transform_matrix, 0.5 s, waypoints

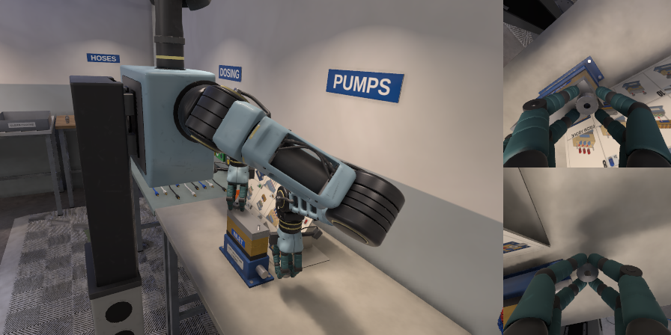R 308 -165 871, 0 0 -100, -28 -96 0, 0, tips 19 -7 131, 19 9 131, -19 9 131, -19 -8 131. L 271 64 979, 0 0 -100, 58 82 0, 21, tips 18 19 131, 19 -18 131, -19 -18 131, -19 19 131. Base. Camera -144 -723 1410, 48 82 -32, 87 -49 5
right matrix: 0.959 -0.283 0.003 0.308 -0.283 -0.959 0.001 -0.165 0.003 -0.002 -1.000 0.871; gripper: 0.000; thumb: 0.019 -0.007 0.131; index: 0.019 0.009 0.131; middle: -0.019 0.009 0.131; ring: -0.019 -0.008 0.131
left matrix: -0.817 0.576 -0.001 0.271 0.576 0.817 0.001 0.064 0.002 0.000 -1.000 0.979; gripper: 0.021; thumb: 0.018 0.019 0.131; index: 0.019 -0.018 0.131; middle: -0.019 -0.018 0.131; ring: -0.019 0.019 0.131
base: 0.000 0.000 0.000

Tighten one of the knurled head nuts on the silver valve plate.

right matrix: 0.994 0.110 -0.004 0.271 0.110 -0.994 -0.003 -0.113 -0.004 0.002 -1.000 0.986; thumb: 0.019 -0.002 0.128; index: 0.019 0.000 0.127; middle: -0.019 0.001 0.127; ring: -0.019 0.001 0.127
left matrix: -0.817 0.576 -0.001 0.271 0.576 0.817 0.001 0.065 0.002 0.000 -1.000 0.979; ring: -0.019 0.018 0.132
